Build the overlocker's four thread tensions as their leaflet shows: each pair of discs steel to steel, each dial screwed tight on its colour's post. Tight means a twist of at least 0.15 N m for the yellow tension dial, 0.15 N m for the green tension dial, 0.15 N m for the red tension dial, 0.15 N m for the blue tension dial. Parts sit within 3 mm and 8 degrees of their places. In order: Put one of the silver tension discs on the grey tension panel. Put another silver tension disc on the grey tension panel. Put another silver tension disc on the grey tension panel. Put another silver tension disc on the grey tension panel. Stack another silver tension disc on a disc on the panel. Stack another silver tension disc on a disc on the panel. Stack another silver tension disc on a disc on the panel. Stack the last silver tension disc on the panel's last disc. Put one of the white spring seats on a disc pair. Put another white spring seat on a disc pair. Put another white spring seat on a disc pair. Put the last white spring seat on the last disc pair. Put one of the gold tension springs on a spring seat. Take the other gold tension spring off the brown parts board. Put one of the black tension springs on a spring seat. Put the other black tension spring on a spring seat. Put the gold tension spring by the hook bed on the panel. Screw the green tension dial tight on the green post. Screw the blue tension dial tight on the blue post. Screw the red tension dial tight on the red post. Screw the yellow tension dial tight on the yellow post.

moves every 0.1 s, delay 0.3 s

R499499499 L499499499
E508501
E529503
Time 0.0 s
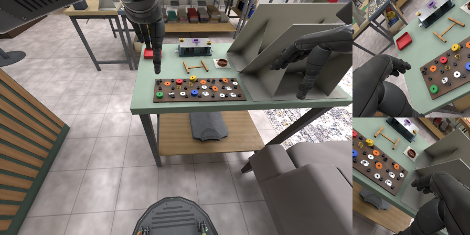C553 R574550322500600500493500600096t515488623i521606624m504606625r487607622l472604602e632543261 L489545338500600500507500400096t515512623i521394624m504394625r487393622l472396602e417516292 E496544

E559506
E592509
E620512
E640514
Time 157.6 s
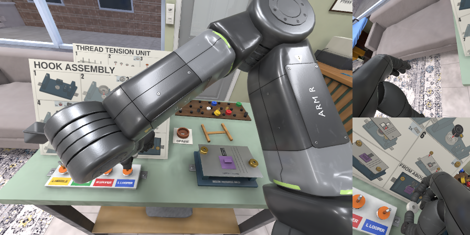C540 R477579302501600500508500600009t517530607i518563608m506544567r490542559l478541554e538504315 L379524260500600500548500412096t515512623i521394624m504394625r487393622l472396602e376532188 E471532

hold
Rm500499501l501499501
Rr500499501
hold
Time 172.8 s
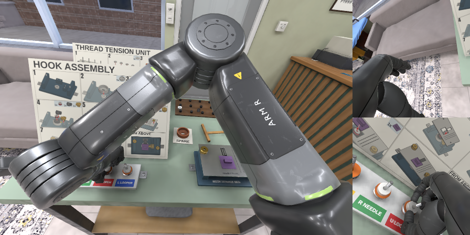C540 R457595300500600500498500600008t518530607i518563608m506544566r490542559l478541554e518513314 L379523260500600500548500412096t515512623i521394624m504394625r487393622l472396602e376532188 E471532

R501492499t500497501i500503500
R502486499t499496500i499504500
R506476500500499500500
R513468501500498500500m500500504r500499503l500500502
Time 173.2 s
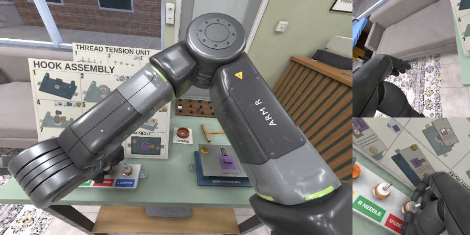C540 R457594300500600500498500600010t518529607i518565608m506544566r490542559l478541554e519513314 L379523260500600500548500412096t515512623i521394624m504394625r487393622l472396602e376532188 E471532

R527462502500496500500m500500506r500498503
R541460504500494500500r500498504
R550461508500492500500m500500504r500499503l500500502e565483504
R555463511500492499500
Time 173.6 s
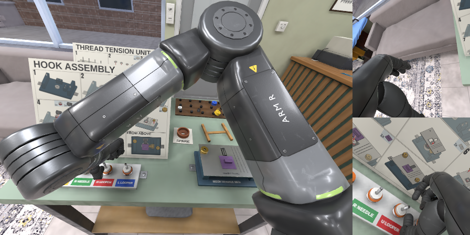C540 R460585300500600500496500600016t517525607i517568608m506544567r490541559l478541554e524508314 L379523260500600500548500412096t515512623i521394624m504394625r487393622l472396602e376532188 E471532

R558466515500492499500r500500502
R559471518500493499500m500500501r500501502l501498503
R559476524500493500500r500501502e583523494
R559481529500492500500e582535490
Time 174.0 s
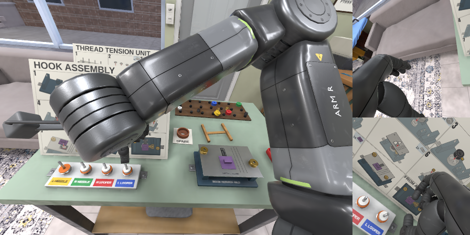C540 R482567305500600500484499599016t517525607i517569608m506544573r490539564l478541557e560503316 L379523260500600500548500412096t515512623i521394624m504394625r487393622l472396602e376532188 E471532

R556488535500492499500e574543487
R552494541500492499500e563548484
R545502548500493499500e549547484
R537510554500493499500e535542486
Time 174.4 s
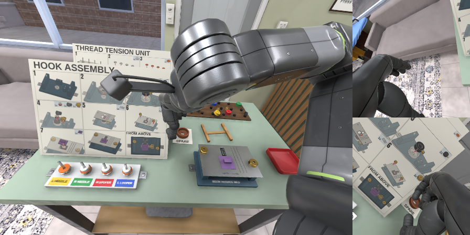C540 R507557316499600500473499596016t517525607i517569608m506544574r490540566l479539560e594517312 L379523260500600500548500412096t515512623i521394624m504394625r487393622l472396602e375532188 E471532

R526517558500492499500e522531490
R516522559501492500500
R505527560501492500500
R497531560501492500500
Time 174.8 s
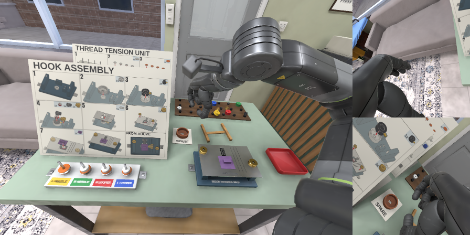C540 R523559334500600499464500593016t517525607i517569608m506544574r490540566l479539560e608532307 L379523260500600500548500412096t515512623i521394624m504394625r487393622l472396602e375532188 E471532

R489533558501492500500
R484533555501493500500
R479533551502493500500
R477532545502492500500e469500524
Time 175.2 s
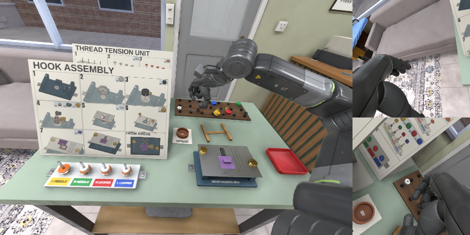C540 R526572362500600499452501587016t517525607i517569608m506544574r490540566l479539560e607539310 L379523260500600500548500412096t515512623i521394624m504394625r487393622l472396602e375532187 E471532

R479527535501492501500e471500520
R482523527501492501500
R487518516501493501500
R491513507501494501500
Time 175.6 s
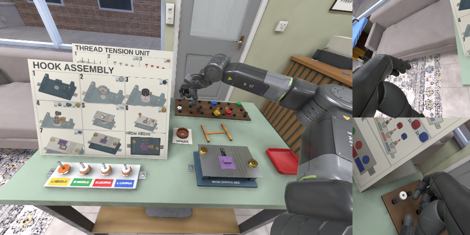C540 R519586383501600499442501581016t517525607i517569608m506544574r490540566l479539560e595539319 L379523260500600500548500412096t515512623i521394624m504394625r487393622l472396602e375532187 E471532

R496506502
R498502499
hold
hold
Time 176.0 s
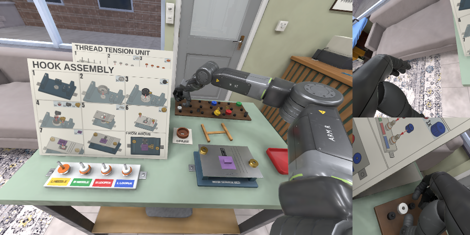C540 R515593390500600500435500576016t517525607i517569608m506544574r490540566l479539560e591541322 L379523260500600500548500412096t515512623i521394624m504394625r487393622l472396602e375532187 E471532

hold
hold
R499499499
R499499498
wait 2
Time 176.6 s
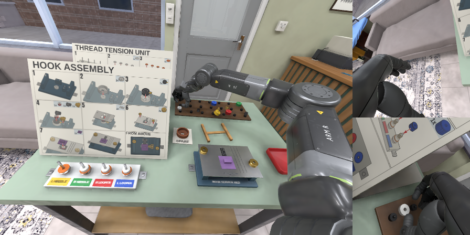C540 R514594390500600500435500576016t517525607i517569608m506544574r490540566l479539560e591541322 L379523260500600500548500412096t515512623i521394624m504394625r487393622l472396602e375532187 E471532

hold
R501505499500499500500
R501512499
R501514500
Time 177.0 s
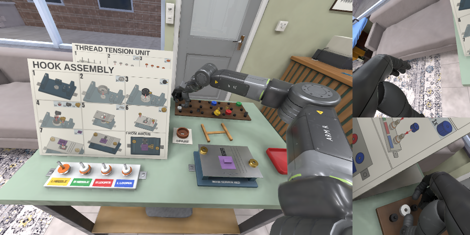C540 R514594389500600500435500576016t517525607i517569608m506544574r490540566l479539560e591541322 L379523260500600500548500412096t515512623i521394624m504394625r487393622l472396602e375532187 E471532

R501511500
R501507499
R500504499
R500501499
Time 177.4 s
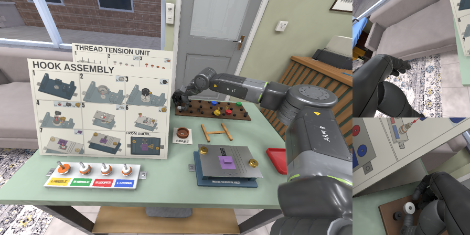C540 R514599389500600500434500575016t517525607i517569608m506544574r490540566l479539560e591543322 L379523260500600500548500412096t515512623i521394624m504394625r487393622l472396602e375532187 E471532

hold
R500500499500500499500
hold
Rt500501499
Rt500503499i500498500
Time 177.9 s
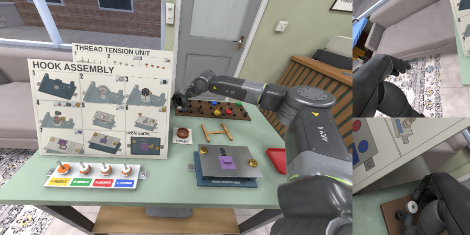C540 R514600389500600500434500575016t517525607i517568608m506544574r490540566l479539560e591543322 L379523260500600500548500412096t515512623i521394624m504394625r487393622l472396602e375532187 E471532

Rt501505499i501495500
Rt501505500
Ri501495500
Ri500496500
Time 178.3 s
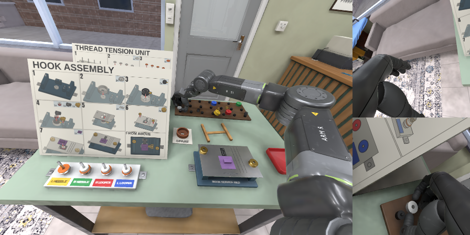C540 R514600390500600500434500575014t517526606i517568607m506544574r490540566l479539560e591543322 L379523260500600500548500412096t515512623i521394624m504394625r487393622l472396602e375532187 E471532

Rt500497500i499500500
Rt500499499i500498499m500500498r500500499l500500498
Rt500500499m500500497r500500497
R501499499t500502499i500497499m500500497l501500497
R501495499i500498500m500500497r500500497
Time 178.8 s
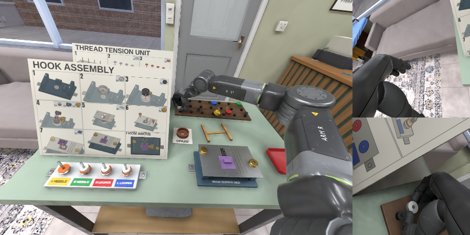C540 R514600389501600500434500575010t517529606i518564607m506544574r490540566l479539560e591543322 L379523260500600500548500412096t515512623i521394624m504394625r487393622l472396602e375532187 E471532

R501489498m500500497r500500497l501501497
R503481494t500501500i500497500m500500497
R507474487500501500500r500501498l500501498
R512469477500502500500t500502500
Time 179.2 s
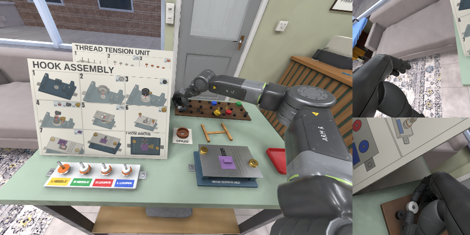C540 R514599389501600500434500575009t517530606i518563607m506544570r490540562l479539556e591543322 L379523260500600500548500412096t515512623i521394624m504394625r487393622l472396602e375532187 E471532

R515466466500502500500m500500499
R517463456t500503499i501496498r499501499e529494477
R518461449500501500500e530495475
R516462445500502500500m500500499l500501499
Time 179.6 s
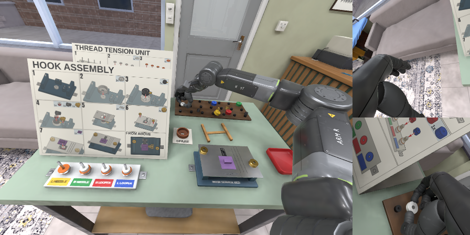C540 R518589382501600500435500576008t517530606i518563608m506544568r490541560l479540554e596541319 L379523260500600500548500412096t515512623i521394624m504394625r487393622l472396602e375532187 E471532

R513463443499502500500
R508464442
R502467441499501500500
R493470440499502499500
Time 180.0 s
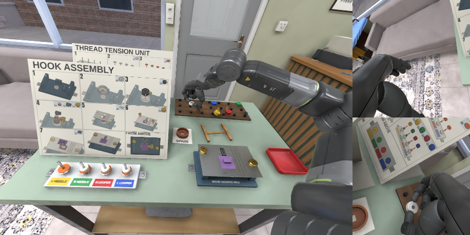C540 R525571358500600501437499578008t518530607i518563608m506544567r490542560l478541554e610540307 L379523260500600500548500412096t515512623i521394624m504394625r487393622l472396602e375532188 E471532

R483474440e492478503
R470481444499501500500e480468510
R459488449499502500500e467460517
R449497458e453455521
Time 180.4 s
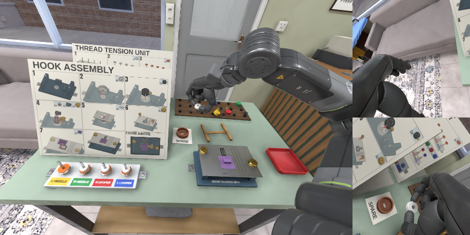C540 R522558333500600501439499579008t518530607i518563608m506544566r490542559l478541554e611536305 L379523260500600500548500412096t515512623i521394624m504394625r487393622l472396602e375532188 E471532

R442503466499501500500e441455521
R439509473499501500500e433460519
R439513479499501500500e429468515
R437516483499502501500e425476512
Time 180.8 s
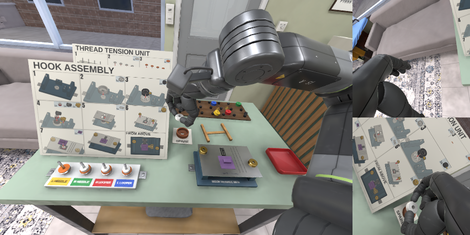C540 R501557314500600501441500581008t518530607i518563608m506544566r490542559l478541554e593517313 L379523260500600500548500412096t515512623i521394624m504394625r487393622l472396602e375532188 E471532

R438517486500502501500e426485507
R439520488500501501500e427492502
R438521489500501501500
R439522491500502501500
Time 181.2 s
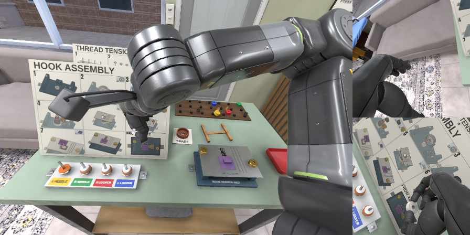C540 R478562308501600500443501582008t518530607i518563608m506544566r490542559l478541554e569508317 L379524260500600500548500412096t515512623i521394624m504394625r487393622l472396602e375532188 E471532

R440523492
R445522493500501501500
R451521494501502501500
R461518496
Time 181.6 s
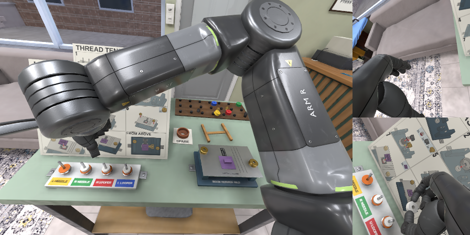C540 R448573302501600500445501583008t518530607i518563608m506544566r490542559l478541554e532508316 L379524260500600500548500412096t515512623i521394624m504394625r487393622l472396602e376532188 E471532

R471516497500502502500
R483512499
R493509499500501501500
R499504500
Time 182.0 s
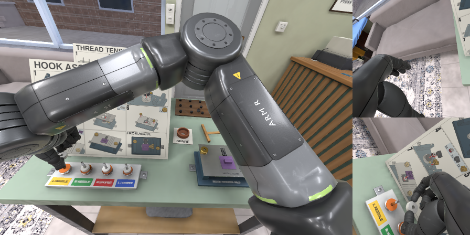C540 R431581300501600500447501585008t518530607i518563608m506544566r490542559l478541554e516513313 L379524260500600500548500412096t515512623i521394624m504394625r487393622l472396602e376532188 E471532

hold
hold
hold
hold
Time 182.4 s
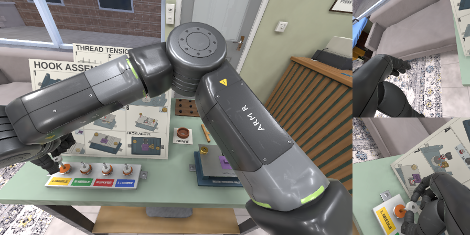C540 R428585300500600500448500585008t518530607i518563608m506544566r490542559l478541554e511516311 L379523260500600500548500412096t515512623i521394624m504394625r487393622l472396602e376532188 E471532

R502498501
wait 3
R501500500e499508504
R500502500501500500500e496512504
R500503500e498510504
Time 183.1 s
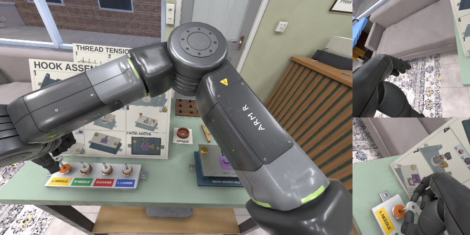C540 R428585300500600500448500585008t518530607i518563608m506544566r490542559l478541554e511516312 L379523260500600500548500412096t515512623i521394624m504394625r487393622l472396602e376532188 E471532

R501503500e498510504
R501501500
R502502499
R502503499e498507502
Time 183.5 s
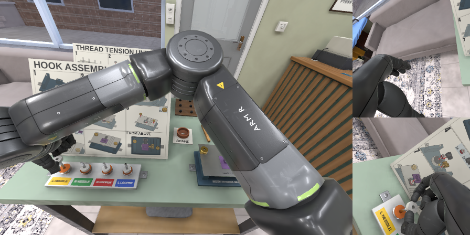C540 R427586300500600501448500585008t518530607i518563608m506544566r490542559l478541554e511520313 L379523260500600500548500412096t515512623i521394624m504394625r487393622l472396602e376532188 E471532

R501504500e498511504
R501508500e497514504
R501512500e498513504
R502514499e496512502
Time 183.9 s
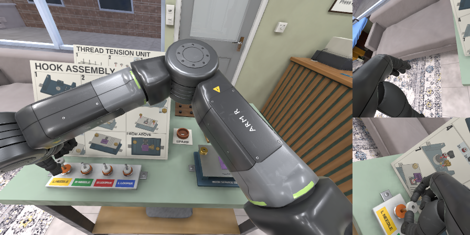C540 R427587300500600501448500585008t518530606i518563608m506544566r490542559l478541554e510523315 L379524260500600500548500412096t515512623i521394624m504394625r487393622l472396602e376532188 E471532

R502513499
R501509500
R501505500e498509502
Re498509502
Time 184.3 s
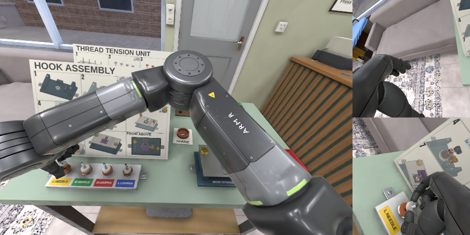C540 R427592300500600501448500585008t518530607i518563608m506544566r490542559l478541554e510528316 L379524260500600500548500412096t515512623i521394624m504394625r487393622l472396602e376532188 E471532

R501500500t500501499
Rm500500501l500499501
hold
hold
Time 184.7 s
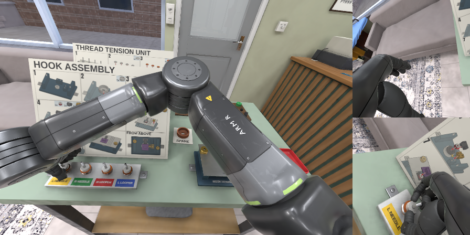C540 R428595300500600501448500585008t518530606i518563608m506544566r490542559l478541554e509531317 L379523260500600500548500412096t515512623i521394624m504394625r487393622l472396602e376532188 E471532

Rt500501500i500497499
R501498499t500501500i500499500
Rt500499500i500501500l500501500
R501497500t500498500i500502500m500500499
R501493500t500497500i500502500
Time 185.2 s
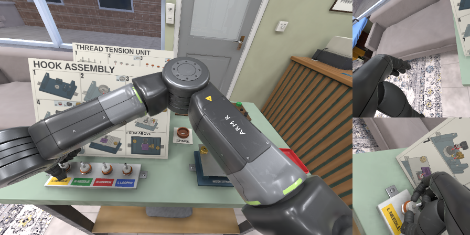C540 R427595300500600501448500585008t518530606i518563608m506544567r490542560l478540554e509531317 L379523260500600500548500412096t515512623i521394624m504394625r487393622l472396602e376532188 E471532

R501488500t500497500i500503500
R502481499t500497500i500504500
R502473499m500500502r500499502l501499501
R501468500t499499500i499502500m500500505r500498503l500500502
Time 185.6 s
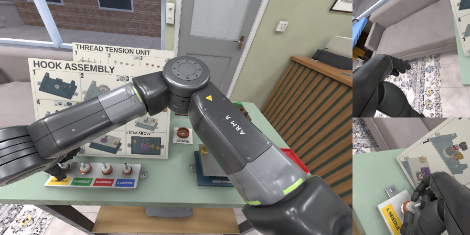C540 R427593300500600501448500585012t518528607i518565608m506544566r490542560l478541554e510530316 L379523260500600500548500412096t515512623i521394624m504394625r487393622l472396602e376532188 E471532

R501467500m500500506r500499505
R502472500m500500505l500500502
R502479500m500500503
R501489499m500500502r500500502
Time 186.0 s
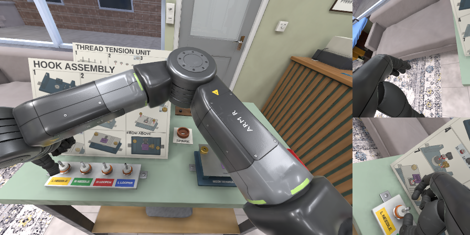C540 R427582300500600501448500585016t517525607i517568608m506544569r490540562l478541556e511524315 L379523260500600500548500412096t515512623i521394624m504394625r487393622l472396602e376532188 E471532

Rl501500501
hold
hold
Rt501499501i500501502
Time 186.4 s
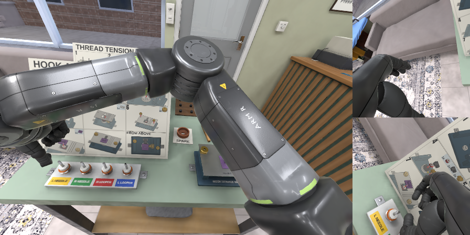C540 R427575300500600501448500585016t517525607i517568608m506544574r490540565l478540557e512521315 L379523260500600500548500412096t515512623i521394624m504394625r487393622l472396602e376532188 E471532

Rt501494508i498508510
Rt500481516i497522516l500499501
Rt499470516i498530514
Rt500471509i500524506
Rt498480501i501514500
Rt498491498i501506498
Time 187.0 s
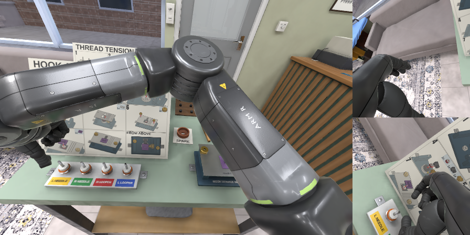C540 R427575300500600501448500585027t518519615i515578619m506544574r490540566l478540558e512521314 L379523260500600500548500412096t515512623i521394624m504394625r487393622l472396602e376532188 E471532

hold
hold
hold
hold
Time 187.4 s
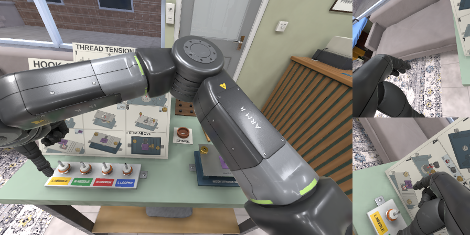C540 R427575300500600501448500585070t516489623i515603624m506544574r490540566l478539559e512521314 L379523260500600500548500412096t515512623i521394624m504394625r487393622l472396602e376532188 E471532

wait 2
R503498500500502500500t500503501i500498501
R512496501500508500500t500511502i500488502
R522494502500515501500t500516501i500482502
R534490503500519501500t500514501
R544487504500519500500t500510500i500489500
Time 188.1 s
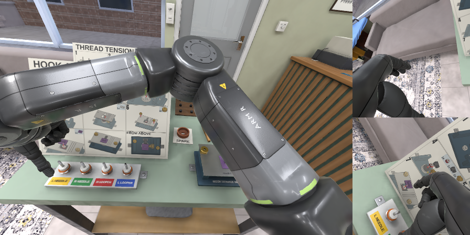C540 R428575300501600501450500587070t515489623i515605624m506544574r490540566l478539559e512520314 L379523260500600500548500412096t515512623i521394624m504394625r487393622l472396602e376532188 E471532

R555483506500519500500t500510500i500489500
R562481508500519500500t500512500i500489500e539473502
R566479510499519499500t500511500i500489500e549462495
R566479511499519499500t500510500i500488500e553461489
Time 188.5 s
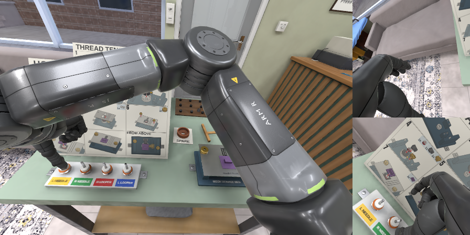C540 R441571301499600501471499596046t515504625i515587626m506544574r490540566l478539559e518517316 L379523260500600500548500412096t515512623i521394624m504394625r487393622l472396602e376532188 E471532

R566481514499519499500t500509500i500492500e555470489
R566483518500520499500t500509500i500494500e556482493
R566485522500520499500t500501499i500495499l501500500e558488491
R564488525499519499500t500504499i500491499m500500497r500500497l501500498e557494490
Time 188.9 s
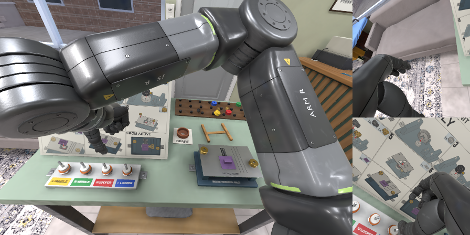C540 R470563306499600501502499600024t515519625i515571626m506544574r490540566l478539559e544501314 L379523260500600500548500412096t515512623i521394624m504394625r487393622l472396602e376532188 E471532

R563491528499519499500t500503500i500499500m500500501r501500500l501500501e556504494
R562494531500519499500t500505499i500498499m499500500r500500499l500500501e553514497
R559498535500519499500t500500501i500503500m500500502r500500501e549521499
R557502539500519500500t500501500r500500501e546525499
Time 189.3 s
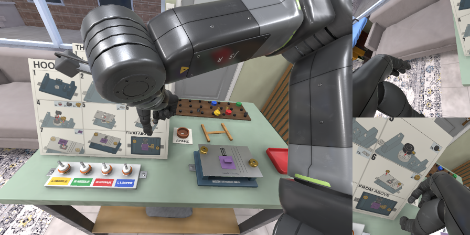C540 R498557316499600500531500595014t515524624i515564625m506544573r490540565l479540558e569499311 L379523260500600500548500412096t515512623i521394624m504394625r487393622l472396602e376532188 E471532

R554506542500519500500e539526499
R553510545500520499500t500501500e533527499
R549513548500520499500e526526500
R546517550500519499500e519523501
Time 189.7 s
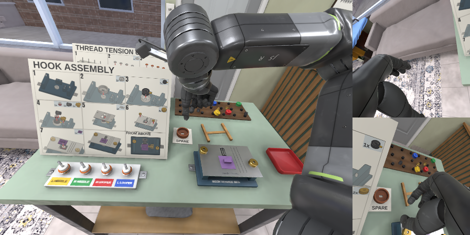C540 R522557331499600500556501583013t515527624i515565625m506544574r490540566l478539559e589510310 L379523260500600500548500412096t515512623i521394624m504394625r487393622l472396602e375532187 E471532

R543520551501519499500e512520503
R541523552501519499500e505517505
R537526553501519500500e499517509
R534528552500519500500
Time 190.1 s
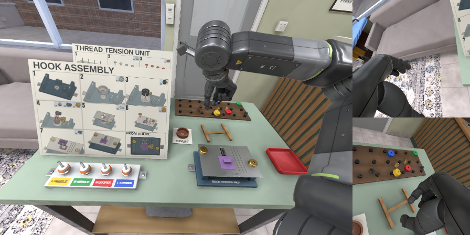C540 R542563352499600499577501564012t515527624i515566625m507544574r490540566l478540559e597520311 L379523260500600500548500412096t515512623i521394624m504394625r487393622l472396602e375532187 E471532

R530529550500519499500
R527530547501520499500
R520528539502519499500
R515525529501518500500
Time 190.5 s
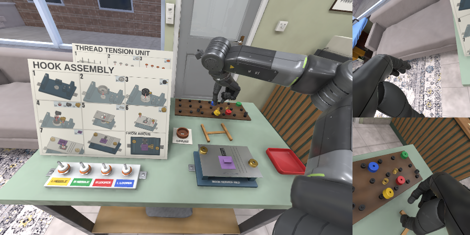C540 R557575373499600499592502540012t515527624i515566625m507544574r490540566l478540559e594526315 L379523260500600500548500412096t515512623i521394624m504394625r487393622l472396602e375532187 E471532

R509520517501517500500
R504515507501515500500
R501507502501509499500
hold
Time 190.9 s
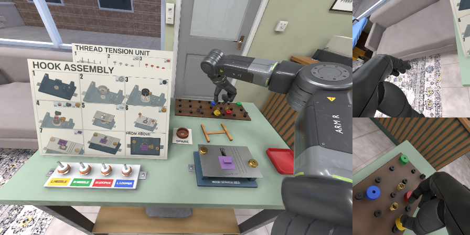C540 R565586388499600499599501513012t515527624i515566625m507544574r490540566l478540559e585530322 L379523260500600500548500412096t515512623i521394624m504394625r487393622l472396602e375532187 E471532

hold
R501499499
hold
hold
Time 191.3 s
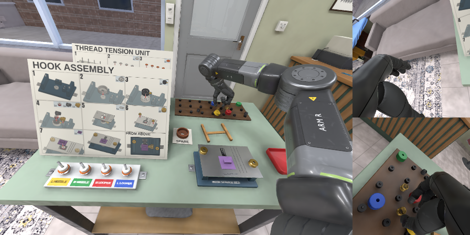C540 R565590390500600500600500502012t515527624i515566625m507544574r490540566l478540559e582531323 L379523260500600500548500412096t515512623i521394624m504394625r487393622l472396602e375532187 E471532

hold
R500499499
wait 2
R499499500
R498500502
R499505502
R500509500
R500511499
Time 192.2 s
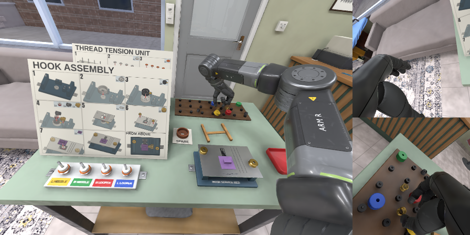C540 R565590390500600500600500502012t515527624i515566625m507544574r490540566l478540559e582531324 L379523260500600500548500412096t515512623i521394624m504394625r487393622l472396602e375532187 E471532

R500510499
R500507499
R501503499
R501501499
